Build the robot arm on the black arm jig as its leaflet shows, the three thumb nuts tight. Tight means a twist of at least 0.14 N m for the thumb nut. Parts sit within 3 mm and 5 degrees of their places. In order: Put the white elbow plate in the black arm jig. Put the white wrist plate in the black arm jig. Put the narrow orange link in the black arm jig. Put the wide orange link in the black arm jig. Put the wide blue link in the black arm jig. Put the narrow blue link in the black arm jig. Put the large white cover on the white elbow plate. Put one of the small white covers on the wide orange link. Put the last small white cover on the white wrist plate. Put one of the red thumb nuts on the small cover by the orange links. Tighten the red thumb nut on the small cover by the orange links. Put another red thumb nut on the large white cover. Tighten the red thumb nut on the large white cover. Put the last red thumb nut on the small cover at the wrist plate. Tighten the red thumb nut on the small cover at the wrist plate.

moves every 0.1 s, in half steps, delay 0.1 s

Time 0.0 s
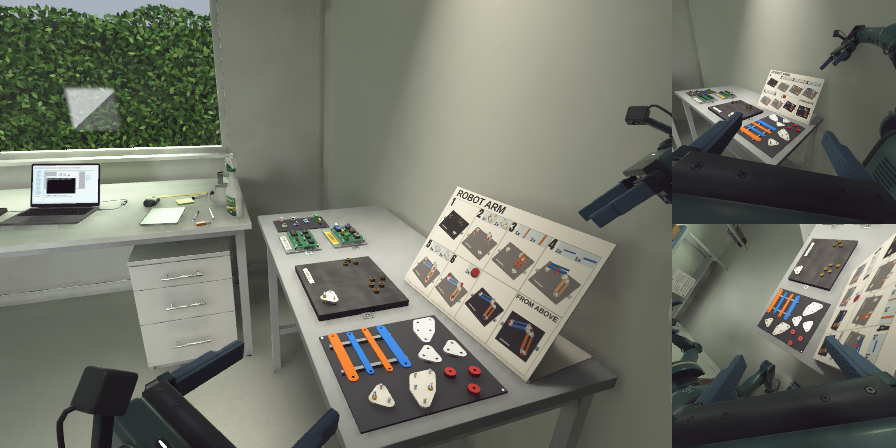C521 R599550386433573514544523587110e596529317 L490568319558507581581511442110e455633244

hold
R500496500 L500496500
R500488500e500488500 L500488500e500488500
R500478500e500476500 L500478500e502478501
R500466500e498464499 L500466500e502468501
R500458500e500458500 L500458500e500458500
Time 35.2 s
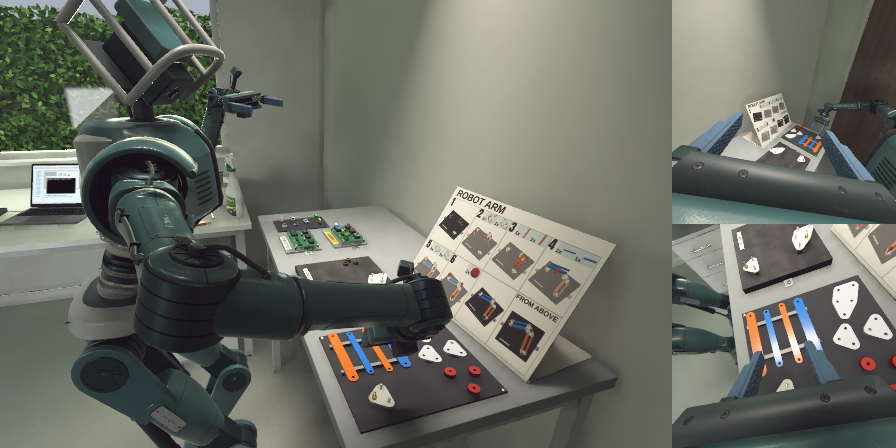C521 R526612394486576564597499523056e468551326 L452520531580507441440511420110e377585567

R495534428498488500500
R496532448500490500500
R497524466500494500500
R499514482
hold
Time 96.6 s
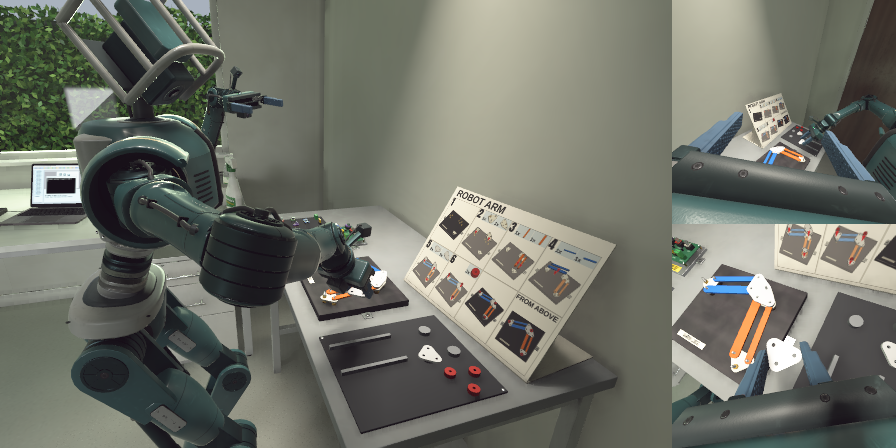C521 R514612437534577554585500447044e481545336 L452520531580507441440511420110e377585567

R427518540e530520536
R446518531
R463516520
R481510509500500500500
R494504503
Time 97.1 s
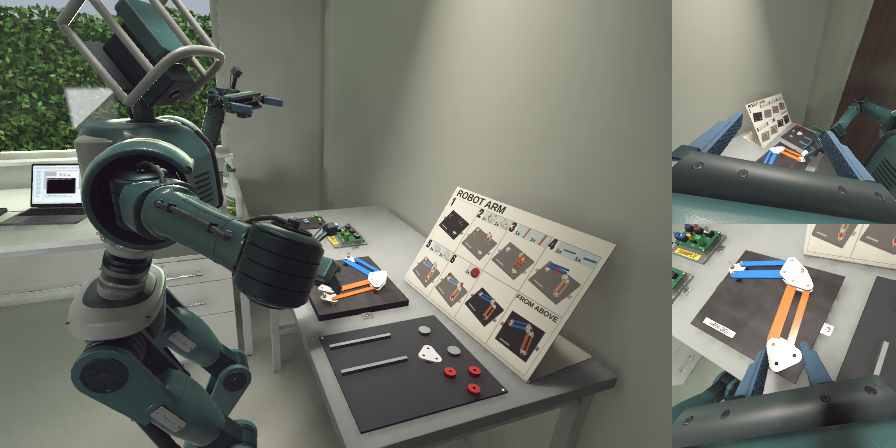C521 R498616445534577555585501447044e487551344 L452519531580507441440511420110e377585567

R500500500
hold
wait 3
R506502509
R509506517
R509508521
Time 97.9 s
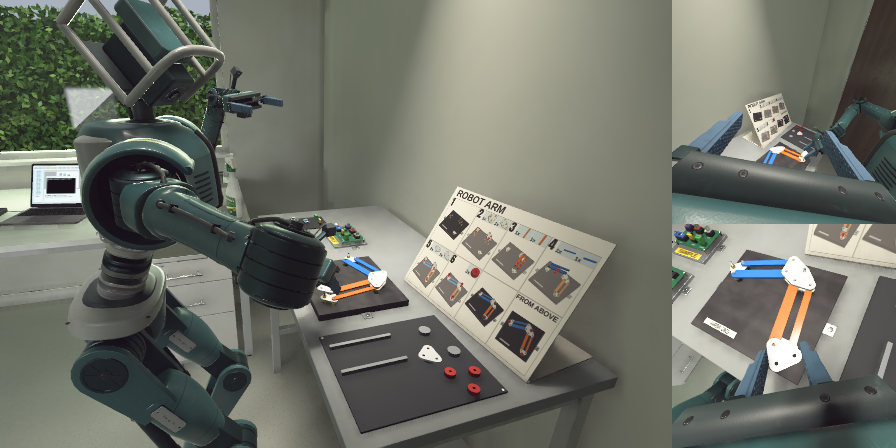C521 R498616446534577555585500447044e488551345 L452519531580507441440511420110e377585567

R507508521
R506510513
R501512506
R500514500
R500514500
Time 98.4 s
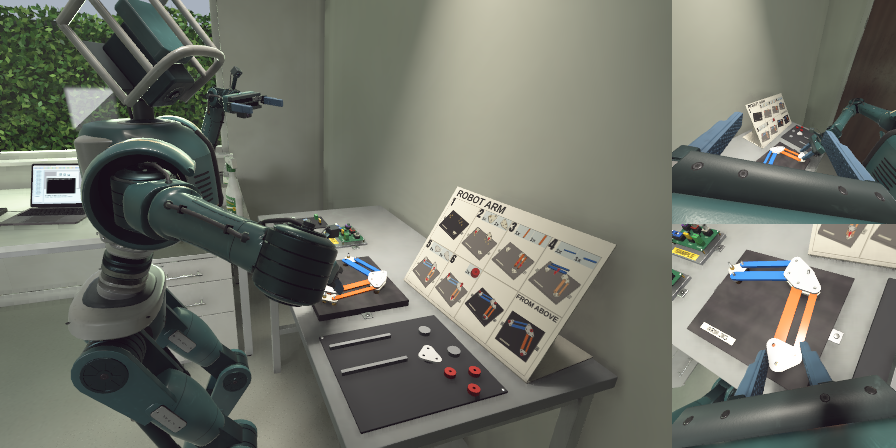C521 R500619450534577554585500447044e491553349 L452520531580507441440511420110e377585567

R500514500
R500514500
R500514498
R500514498
hold
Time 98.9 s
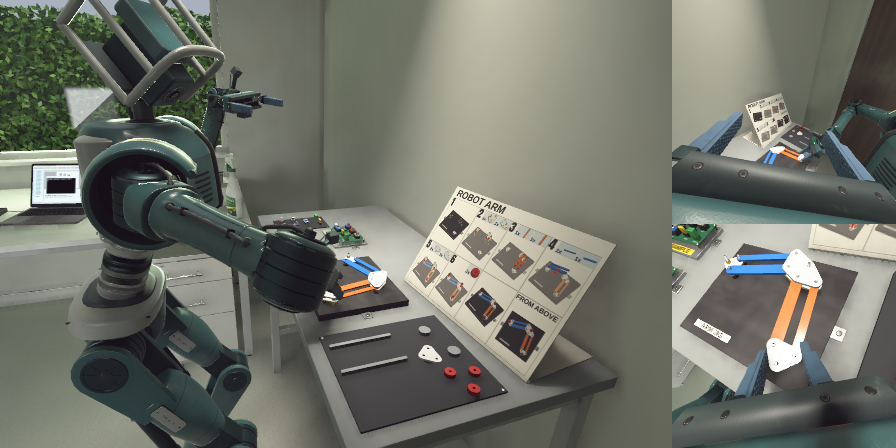C521 R500623450534576555585500447044e491556349 L452520531580507441440511420110e377585567

hold
R500504500500500500514
R500504500500500500508
hold
hold
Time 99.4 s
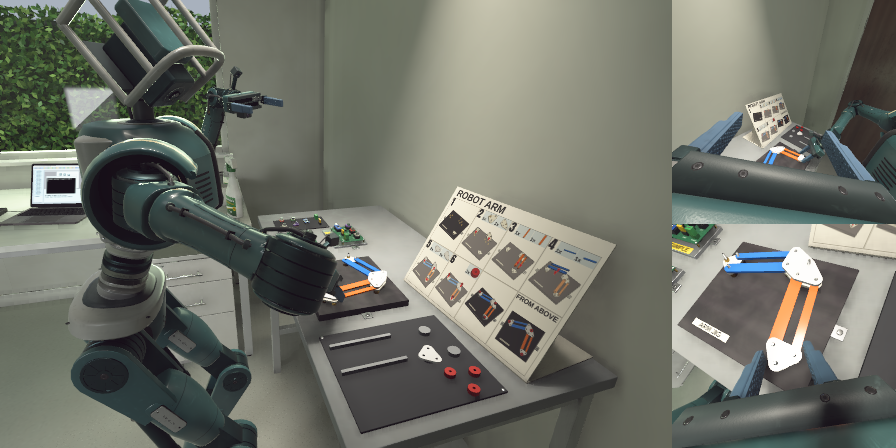C521 R500623450534576555585501447052e491556349 L452520531580507441440511420110e377585567

R500496500
R502482498e500484500
R507466495500498500500e497470492
R521456480500490500500e483454472
R535454466500478502500
R548464456500472502500
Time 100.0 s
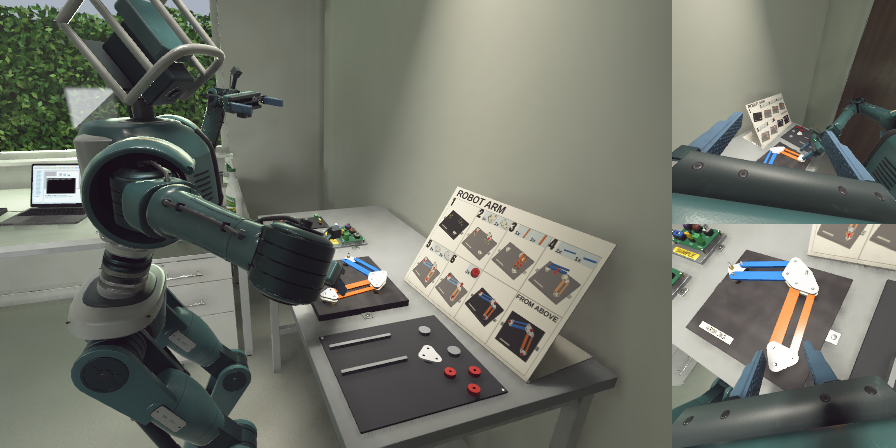C521 R501619449533576555585500448052e490551347 L452519531580507441440511420110e377585567

R553476453502472502500
R553488453502472500500
R551494453502474500500
R549498454500476500500e481510481
R551500451500474500500e480532477
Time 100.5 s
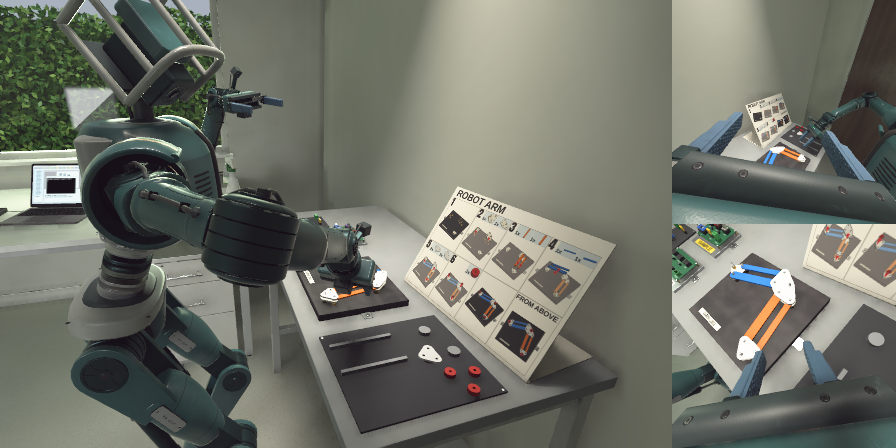C521 R515611436518576563596501471052e481540337 L452520531580507441440511420110e377585567

R556502442500468500500
R565500435502464500500
R572500432502464500500
R574502429502462500500
R572506432502462500500
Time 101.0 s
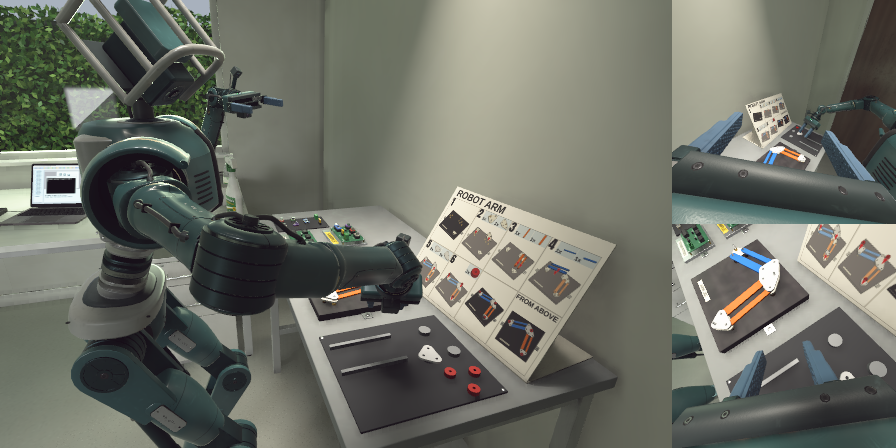C521 R532611421501575566600500498052e479547335 L452520531580507441440511420110e377585567

R567514437502464500500
R560526444502468500500
R547534454502474498500
R531534467500480498500
R519526481500488498500
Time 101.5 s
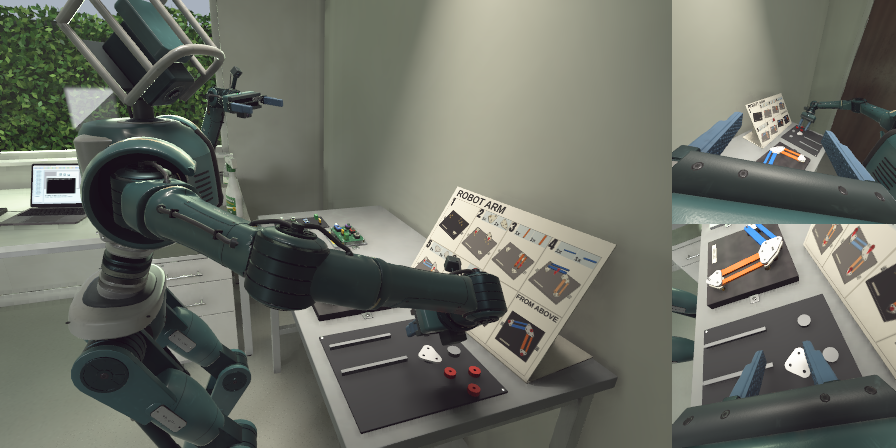C521 R549616405482574565596499528052e490553347 L452520531580507441440511420110e377585567

R509514491
hold
hold
hold
hold
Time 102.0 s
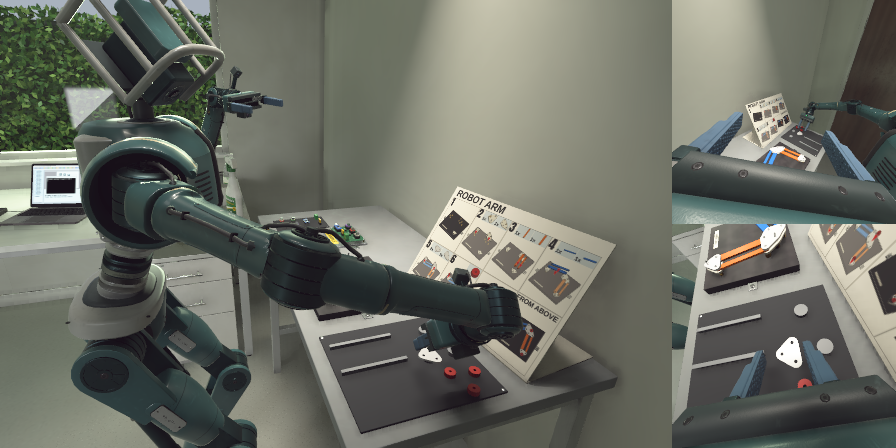C521 R551620403479574564594499533052e492556352 L452520531580507441440511420110e377585567

R499512506
R498524514
R497532517
R498528512498500500500
R499526506
R500522502
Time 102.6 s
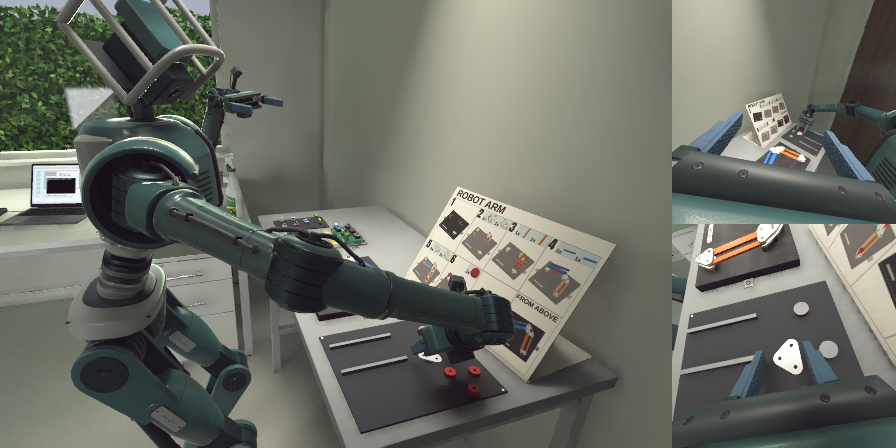C521 R550625405479574564594499533052e493559354 L452520531580507441440511420110e377585567

R500514500
hold
hold
R500500500500500500460
R500500500500500500460
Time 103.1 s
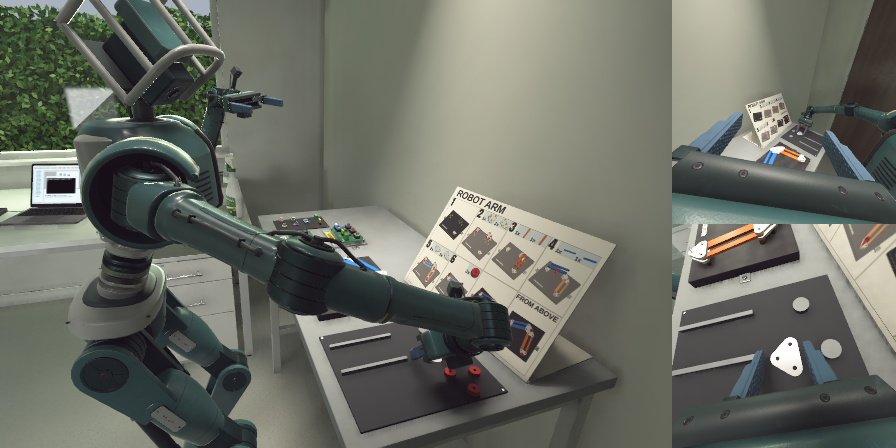C521 R550628406479574563594499533052e494560355 L452520531580507441440511420110e377585567

R500500500500500500460
R500500500500500500460
hold
hold
R498484500
R497466505500502500500
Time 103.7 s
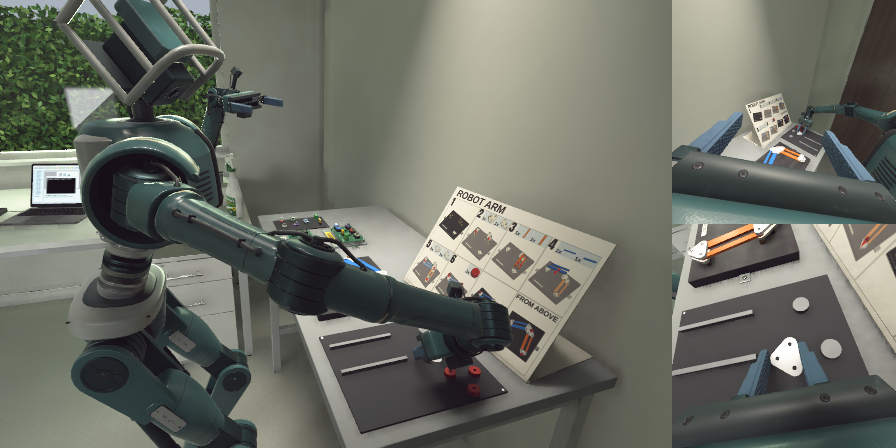C521 R550628406479574563594499533039e494560355 L452520531580507441440511420110e377585567

R493454519500510500500e489464471
R488450536500520500500
R480450554500528500500
R474454567502534500500
R473466573502536500500
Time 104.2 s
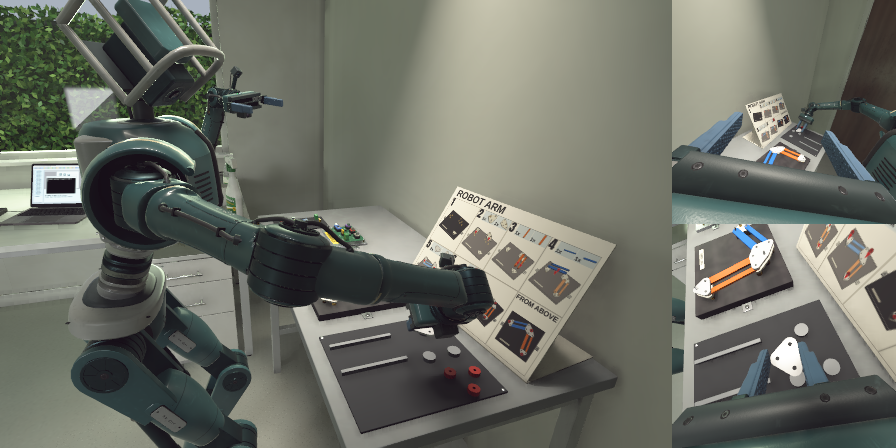C521 R547616415489575566598499517039e490552347 L452519531580507441440511420110e377585567

R472478575500538500500
R470490578500538502500
R468496580500538500500e508470511
R469500582500536500500e519454527
R470498580500534500500e527442544
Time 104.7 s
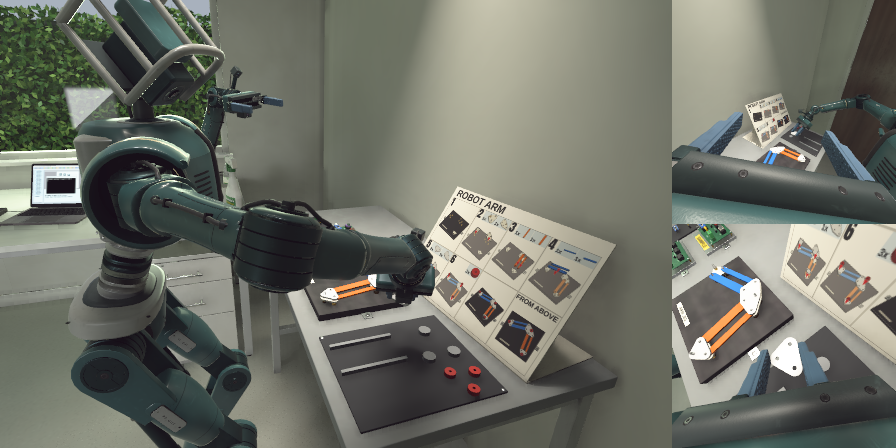C521 R539612435511574566599499484039e487545343 L452519531580507441440511420110e377585567

R476498563502530500500
R483496545502522500500
R487500534500518500500e519444556
R487500534500518500500e516460548
R481500544500520502500e514508524
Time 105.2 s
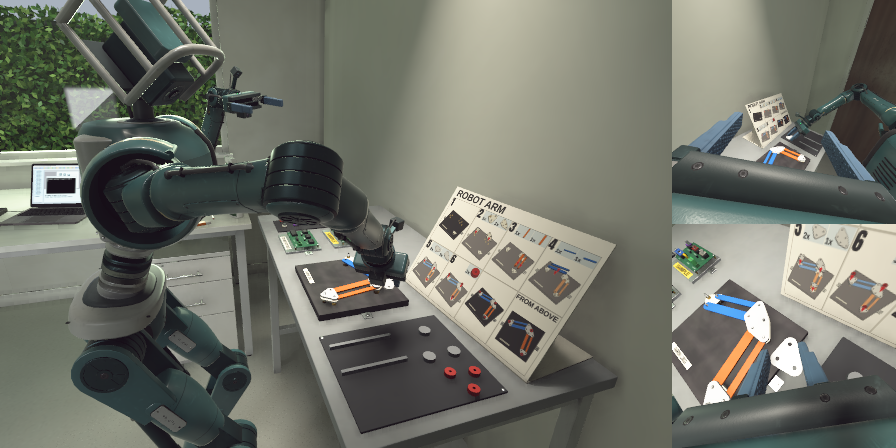C521 R533612449525574562593500463039e493530356 L452520531580507441440511420110e377585567

R477502556500526502500e518560509
R474500567500532500500e524572523
R474496575502536498500e528556550
R470496580502538498500e530542572
R467498582502538498500e529536591
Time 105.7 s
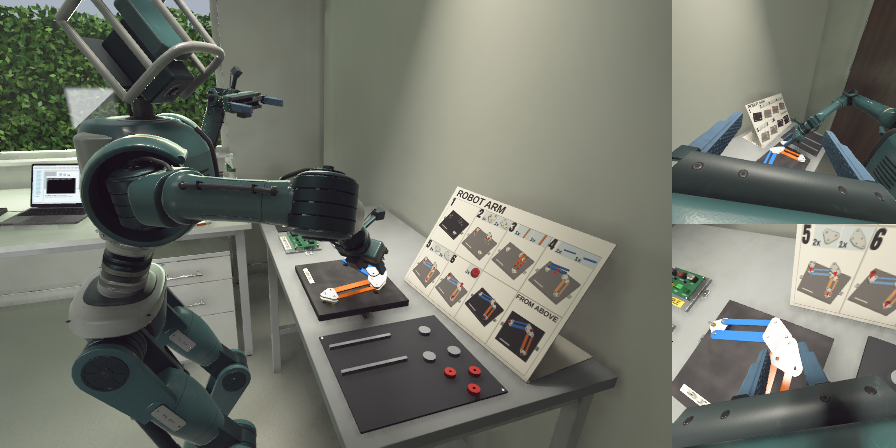C521 R527612463537575555583501444039e499540364 L452519531580507441440511420110e378585567

R466498580502538498500e523528608
R466498578502538500500e515514621
R464502577500538500500e507510622
R466506576500536500500e496518624
R465510574500536500500e486526618
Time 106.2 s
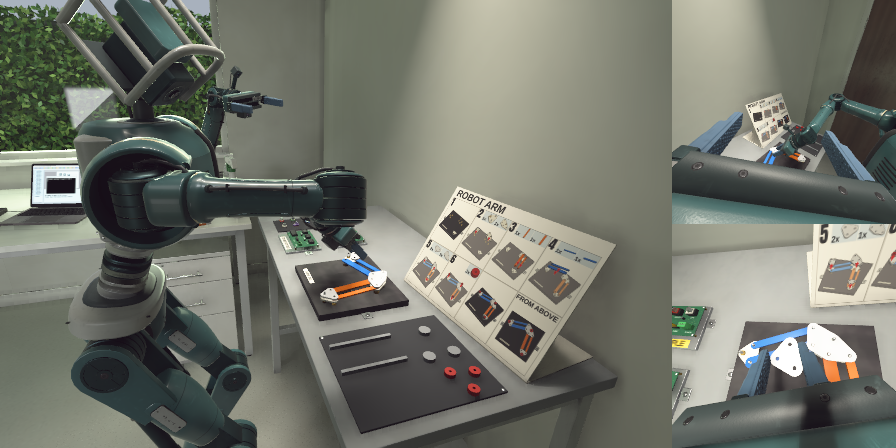C521 R516612486555574538556501417039e504546393 L452519531580507441440511420110e378585567

R468514566502532500500e479528607
R472516555502526500500e476524589
R480516540500518500500
R488510524500512500500
R494504513
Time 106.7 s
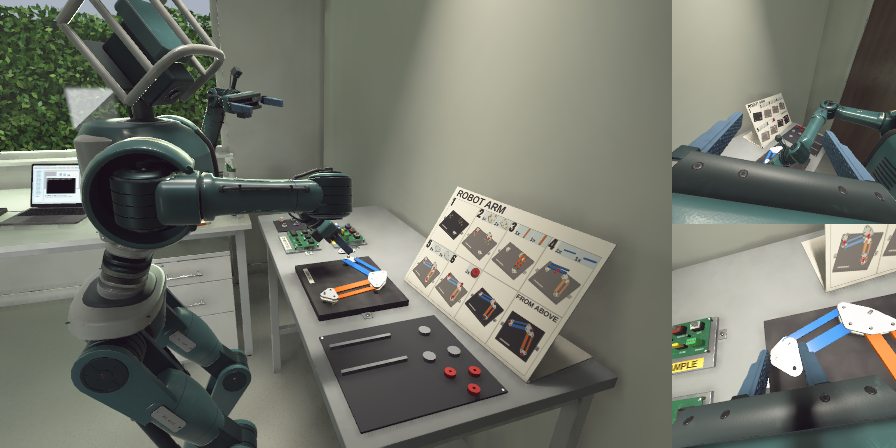C521 R509616501562575524535502406039e499552418 L452520531580507441440511420110e378585567

hold
R500500500500500500500
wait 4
R509502503
R517504505
R519506507
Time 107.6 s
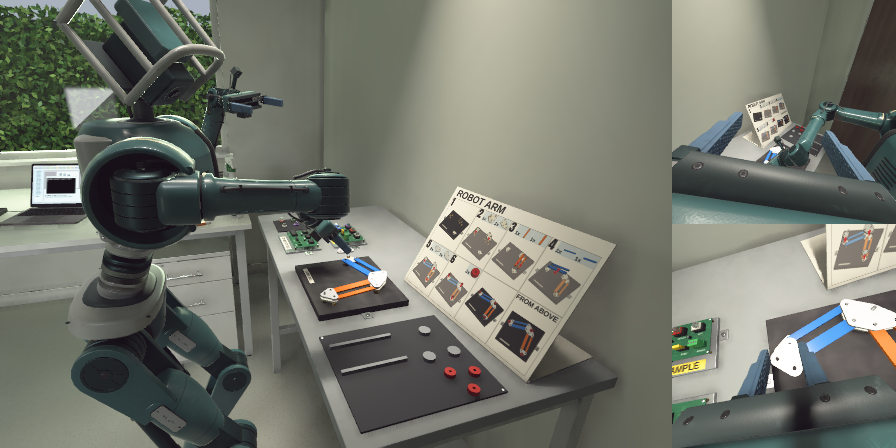C521 R509616502562575523533502406039e498553420 L452520531580507441440511420110e378585567

R515506508
R511508506500498500500
R505510503
R502512500
R500514500
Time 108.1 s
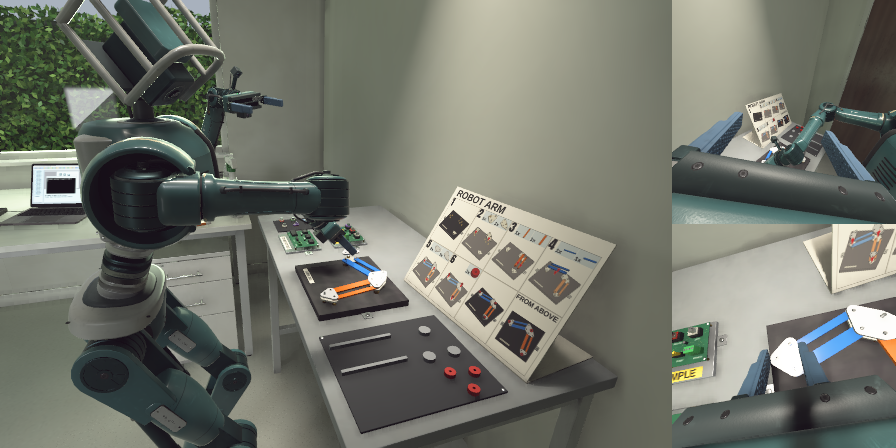C521 R513618503562575524534502406039e498555421 L452520531580507441440511420110e378585567

R500514500
R500512500
R500512500
R500512500
hold
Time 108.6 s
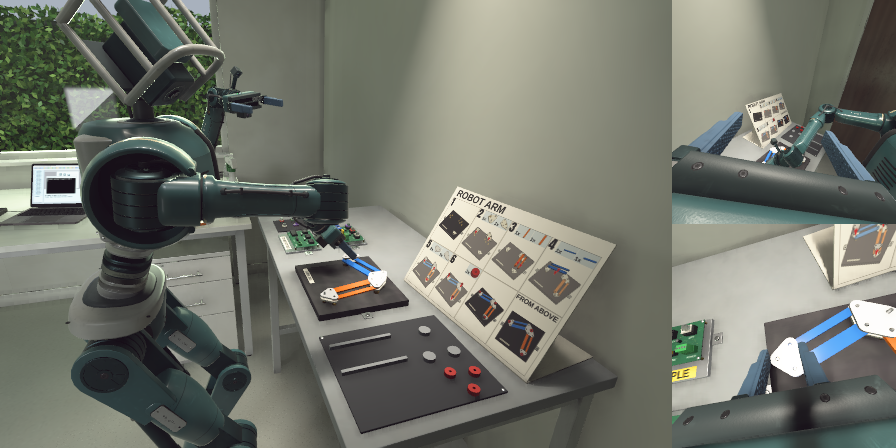C521 R513622503562575524534502406039e498557421 L452520531580507441440511420110e378585567

hold
hold
R500500500500500500515
R500500500500500500508
hold
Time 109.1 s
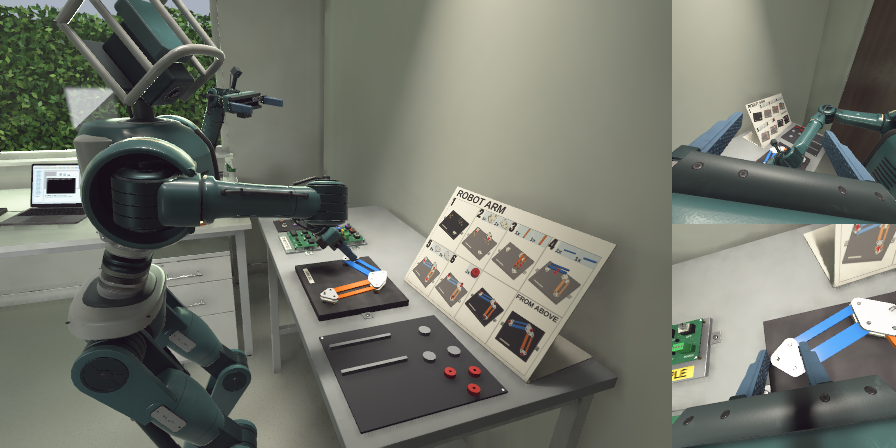C521 R513623503562575524534502406046e498557421 L452520531580507441440511420110e378585567

hold
R500490498
R501474494
R509464480496494503500
R518462459491484506500
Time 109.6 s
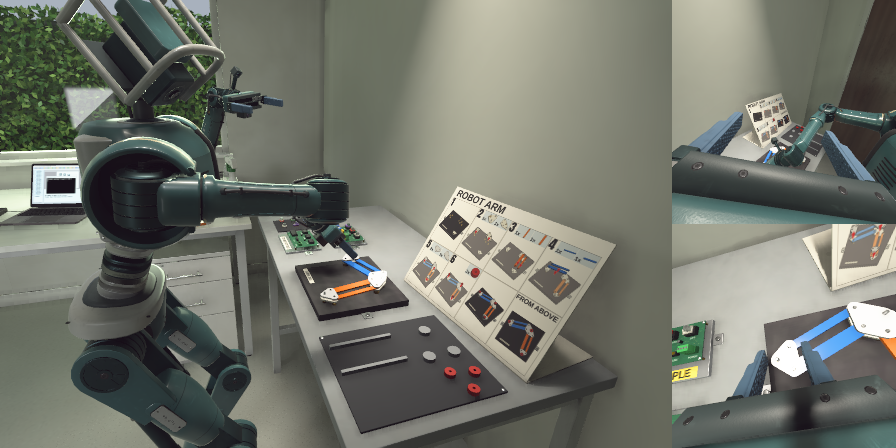C521 R513620503562575524534502406047e498556421 L452520531580507441440511420110e378585567

R528468435487476508500
R535474417485472510500e527454401
R538484411483468511490e517458394 Le500500500
R538492407483468511500e509468393
R537500405482468511500e501476394
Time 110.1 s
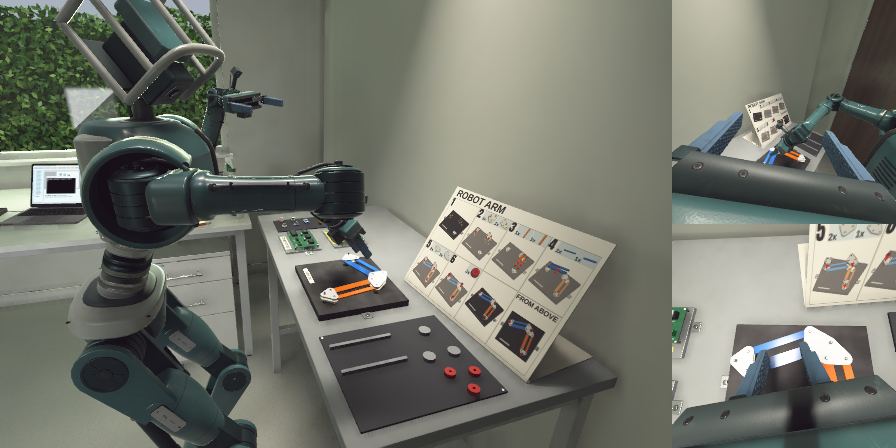C521 R522612483550582528556494417038e504545399 L452520531580507441440511420110e378585567

R541500400482466511500e494476398
R541504400482466511500e487476409
R540502398483466511500
R538502399484466513500
R540502398482466511500
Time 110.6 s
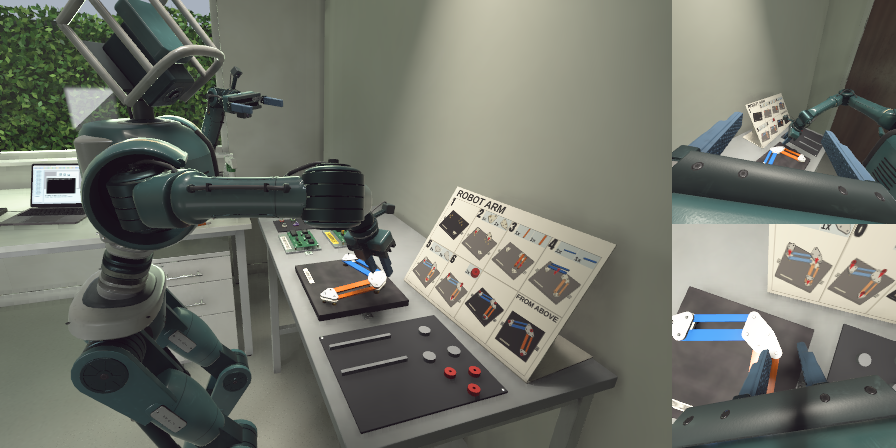C521 R532612457534590528579489440037e502540374 L452520531580507441440511420110e378585567

R539504401482466511500
R538504399482466511500
R540502398483466511500
R540500398483466511500
R540502396482466511500e488502476
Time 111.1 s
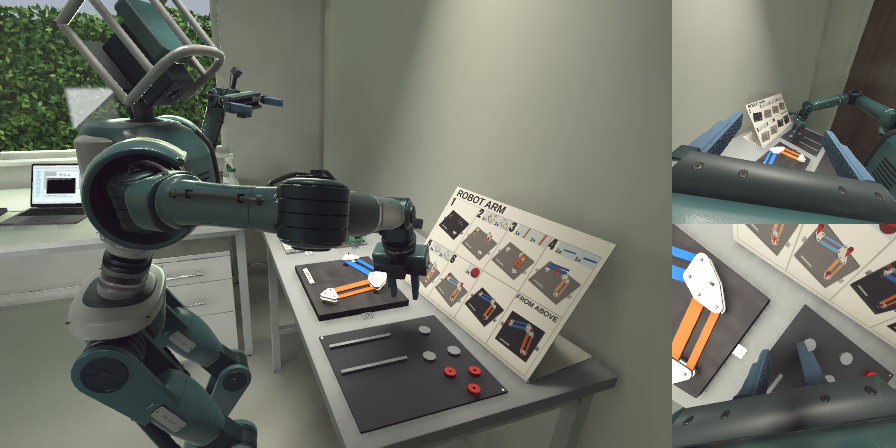C521 R543613431518596521594489468037e496540358 L452519531580507441440511420110e378585567

R538504399481466509500e491500483
R539510401483466509500e494504489
R537520401483466511500
R536528409483468511500
R532532424485470508500
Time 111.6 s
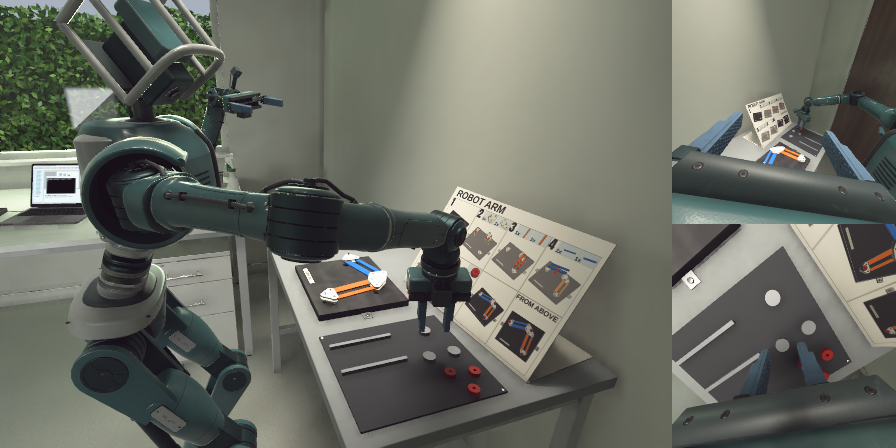C521 R554616405505599510600495498037e494542353 L452520531580507441440511420110e378585567

R523532442487476506500
R515526457490484504500
R510516474494490501500
hold
hold
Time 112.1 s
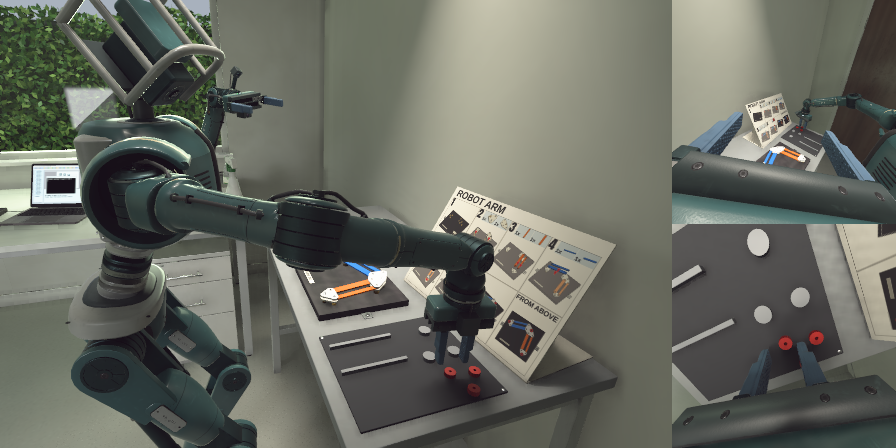C521 R558622393500600502599500514037e495546356 L452520531580507441440511420110e378585567

hold
R500500500
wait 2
R500512502
R502524502
R502530502
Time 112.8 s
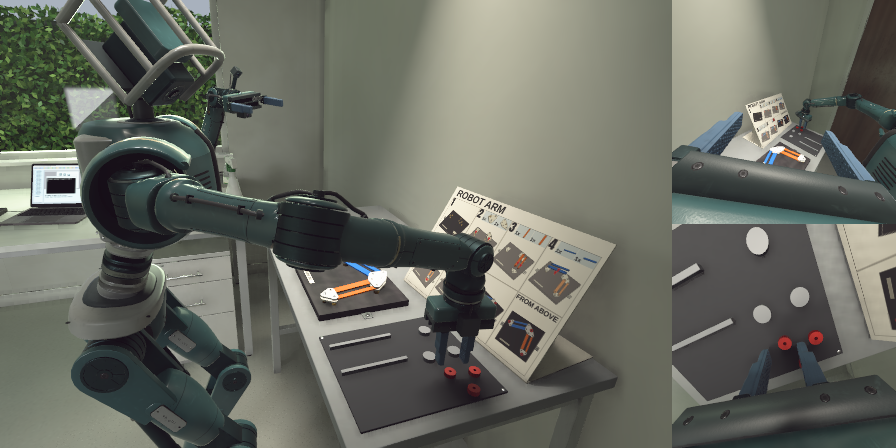C521 R559623393500600502599499515037e496546356 L452520531580507441440511420110e378585567

R502528502
R500524502
R500520500
R500512500
hold
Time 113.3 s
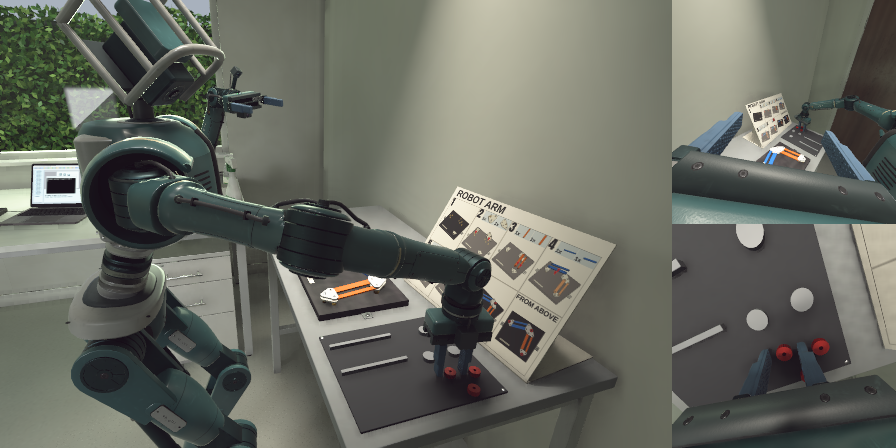C521 R559630393500600502599500515037e496550358 L452520531580507441440511420110e378585567

R500500500
R500500500500500500463
hold
hold
hold
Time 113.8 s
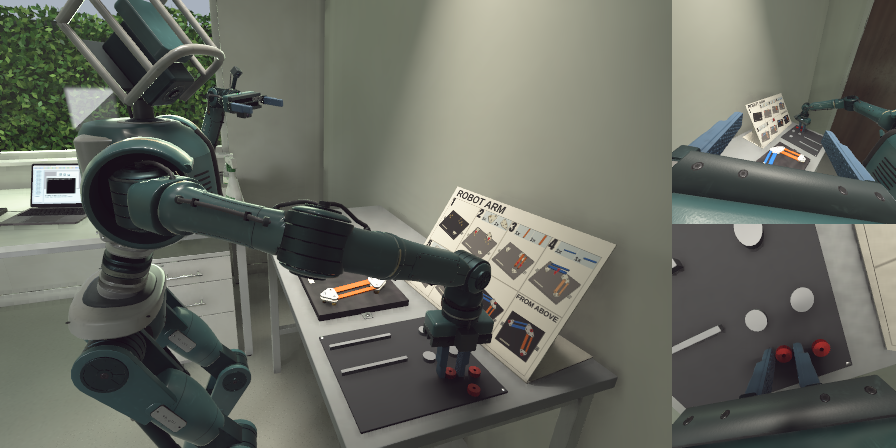C521 R559631393500600502599499515027e496550358 L452520531580507441440511420110e378585567

hold
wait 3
R498482500
R496464503
R489450510502490500500
R479448520500478500500
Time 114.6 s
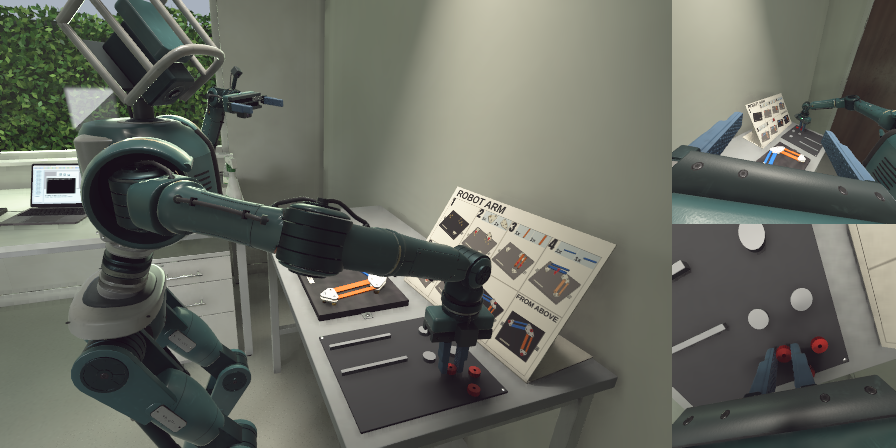C521 R559627393501600502599499515020e496548357 L452520531580507441440511420110e378585567

R468444529500468500500e489468482
R461448537500462500500e490464485
R454460542500460500500e492472489
R450474544500462502500
R449486547500462502500
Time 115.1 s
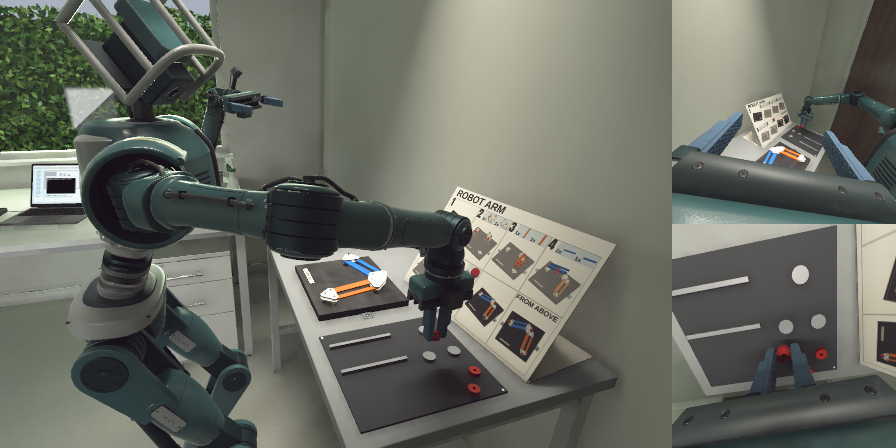C521 R550614401501600502591498542020e493540353 L452520531580507441440511420110e378585567

R445494551500460500500
R441498552500460500500
R440500554500462500500
R442500554500462500500
R442500554500462500500
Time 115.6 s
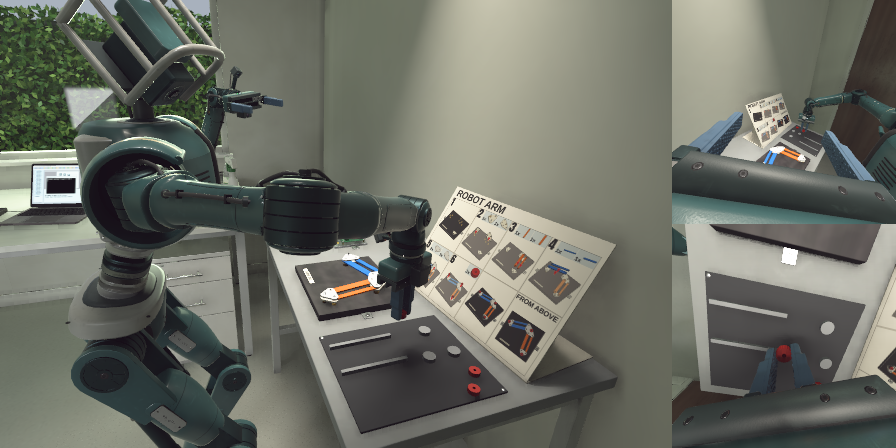C521 R535612414501600502570498571020e493539353 L452520531580507441440511420110e378585567

R440500554500462500500
R440500556500460500500
R440500556500460502500e513488528
R442500554500462502500
R442500554500462500500
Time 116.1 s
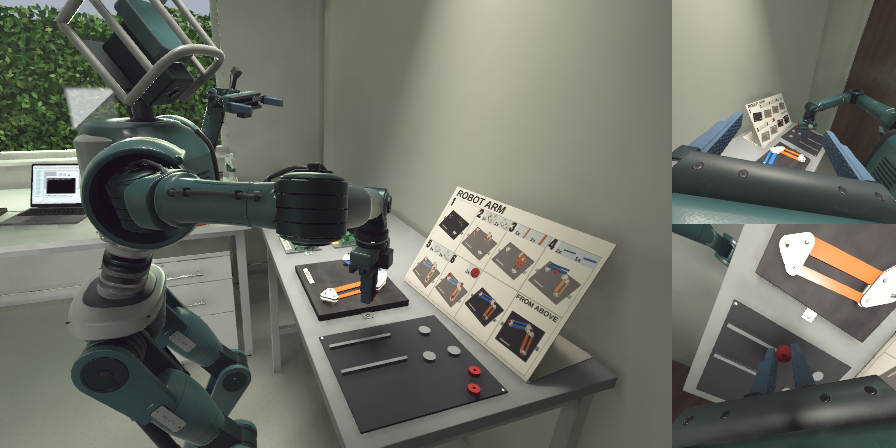C521 R519612429501600502541498591020e496537358 L452520531580507441440511420110e378585567

R443502552500462500500
R443506552500462500500
R445510549500462500500
R449514547500466500500
R456516541500470500500
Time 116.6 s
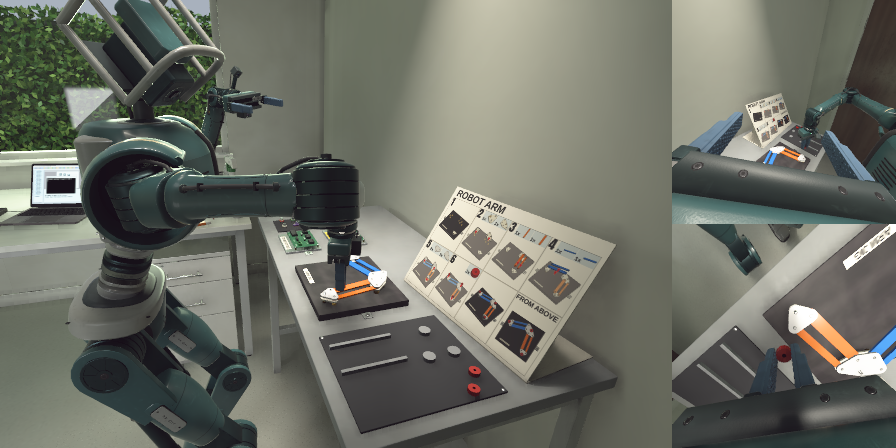C521 R504613442501600501507499600020e500537369 L452519531580507441440511420110e378585567

R468516529500478500500
R479512520502486500500
R489506510502492500500
R496502503
hold
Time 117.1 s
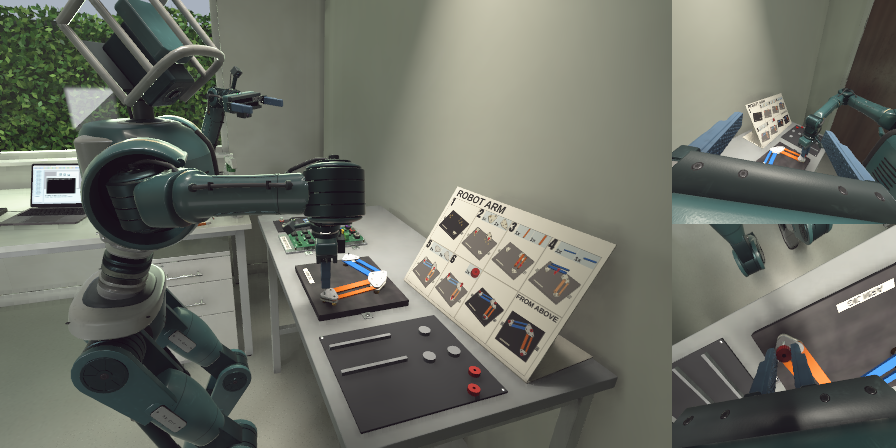C521 R496616449501600502489498599020e502539376 L452520531580507441440511420110e378585567

R500500500
hold
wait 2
R498506498
R496510499498500502500
R496512499
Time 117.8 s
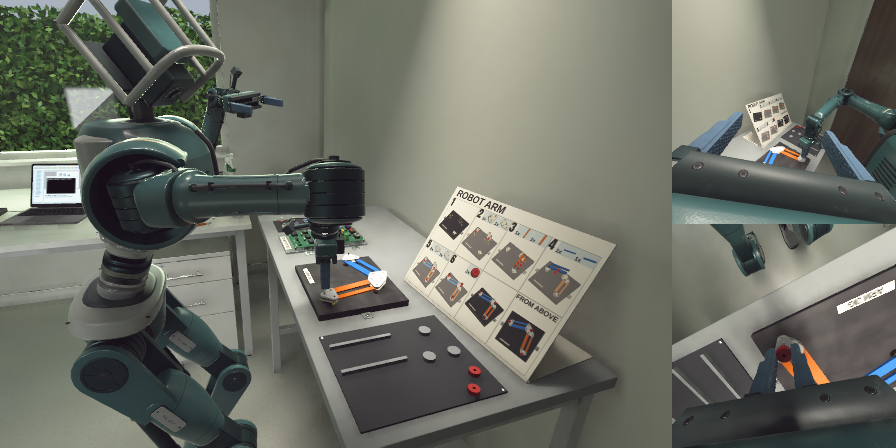C521 R496617449501600502488498599020e502539376 L452520531580507441440511420110e378585567

R498512500
R500512500
R500512500
R500512500
R500510500
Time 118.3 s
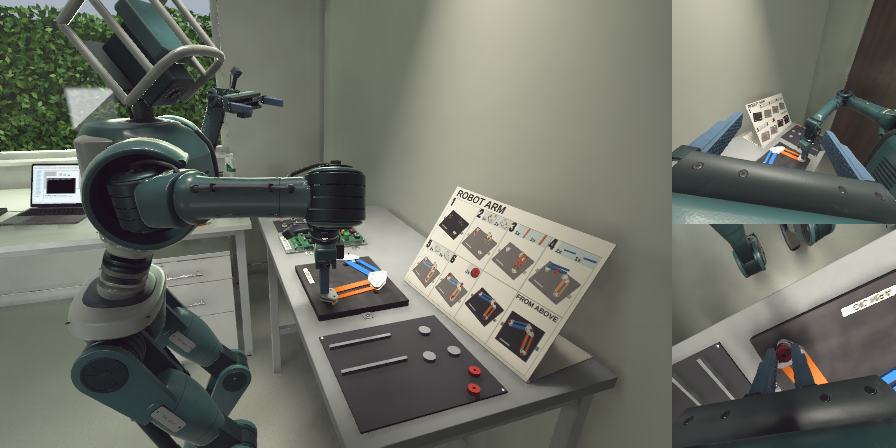C521 R495620449500600501488499599020e502541377 L452520531580507441440511420110e378585567

R500508500
hold
hold
R498504500502540500500e500496500
R498504500502580500500
R498504500502604500500
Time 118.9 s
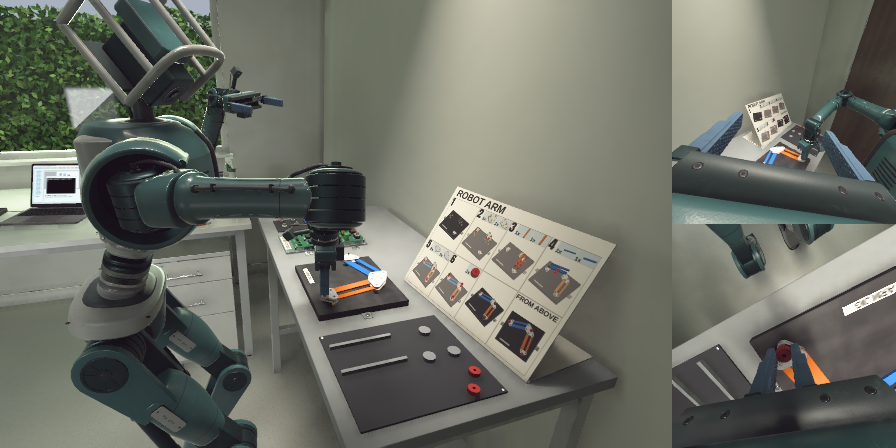C521 R495621449500600501491499600020e503541377 L452520531580507441440511420110e378585567

R498504500502612500500
R498504500500614500500e500502502
R498504500500616500500
R498504500502616500500
R498504500502616500500
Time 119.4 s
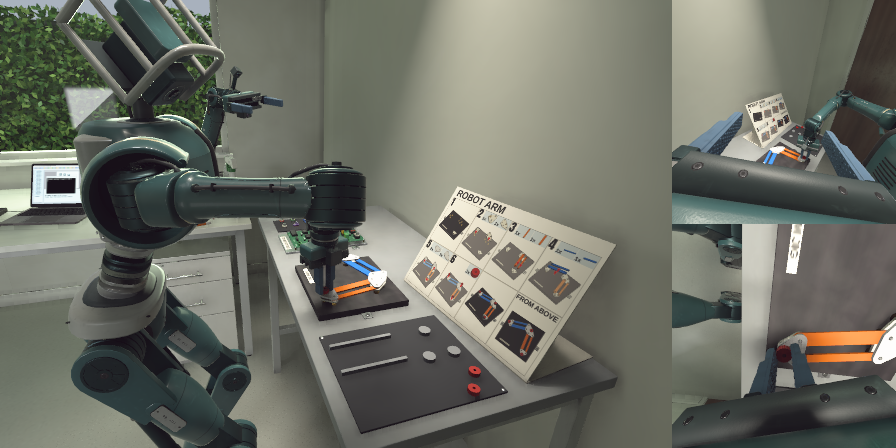C521 R495621449500600501582499557020e503542377 L452520531580507441440511420110e378585567

R498504498500616500500e500504500
R498504498500616500500
R498504498500616500500
R496504499500616500500
R496504499500618500500e500504500
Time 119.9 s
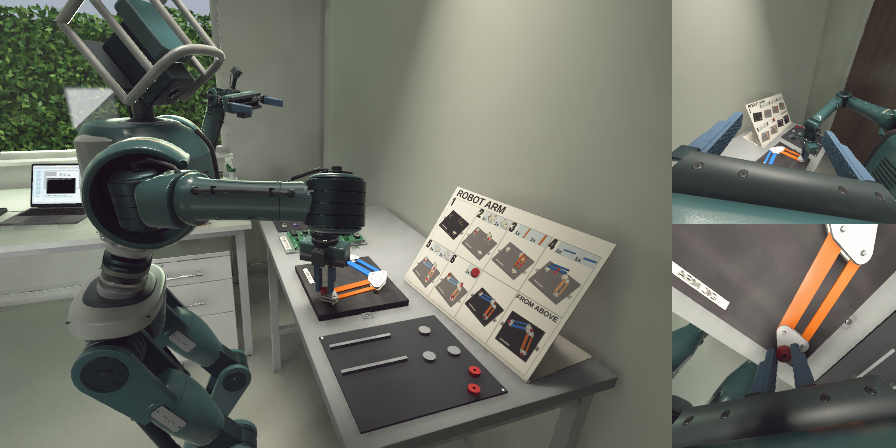C521 R496621449500600502594501467020e503543377 L452520531580507441440511420110e378585567

R496504499500616500500
R496504499500616500500
R496504499500616500500
R496504501500616500500e501504504
R496504501500616502500
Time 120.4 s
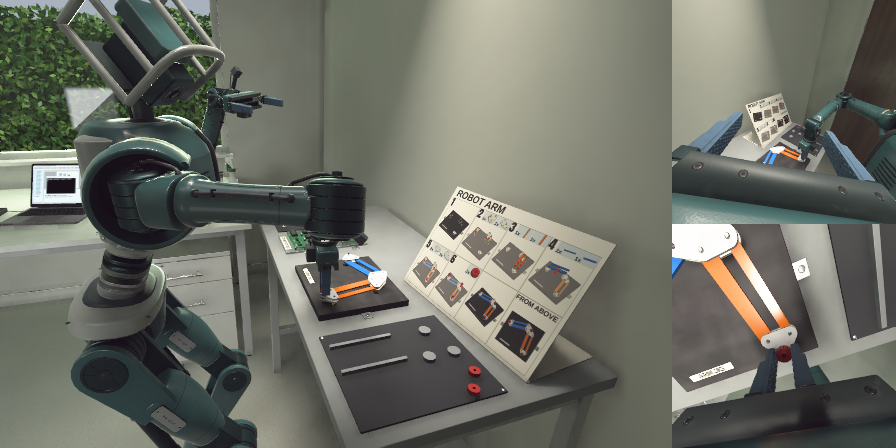C521 R496621449500600502519502402020e502545376 L452520531580507441440511420110e378585567

R494504501500616502500
R494504501500614500500
R496504501500604500500e500504502
R496504501502586502500
R496504503502552502500
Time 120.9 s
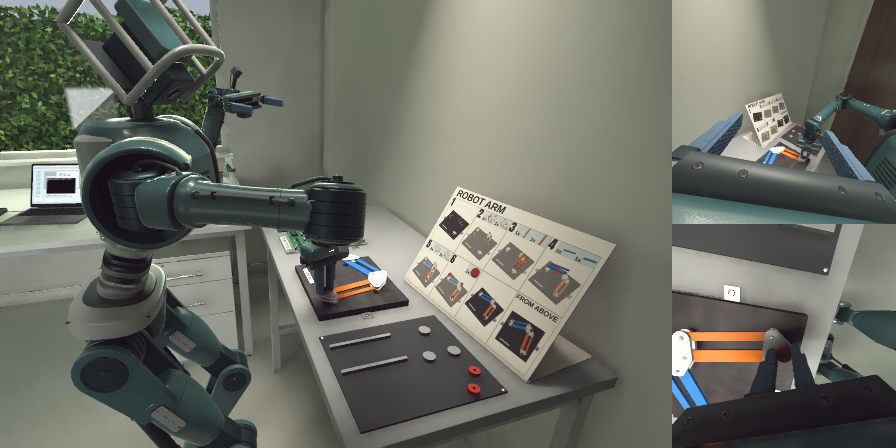C521 R496621449501600501420501440020e502546376 L452519531580507441440511420110e378585567

hold
hold
hold
R496504503500500500514
R496504503500500500508
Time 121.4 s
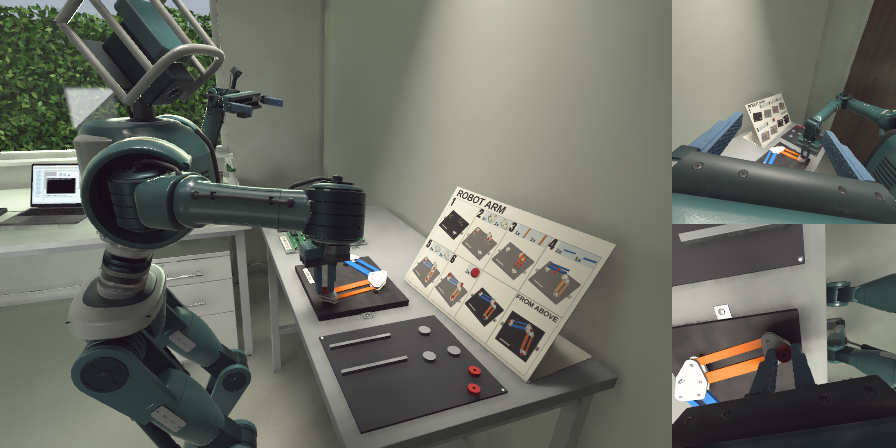C521 R496621449500600501409501459020e502546376 L452520531580507441440511420110e378585567

hold
hold
R500500500500476502500
R500500500500434502500
R500500500500402500500e500494500
